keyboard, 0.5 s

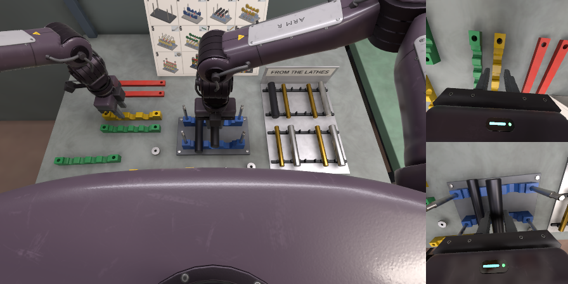R 7 575 290, 0 100 0, 100 0 1, 27. L -325 614 367, 1 100 0, -1 0 100, 32. Base. Head 0 68. Camera 663, 0 93 37, 100 0 0

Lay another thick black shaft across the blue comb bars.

R> a6 f21 x27
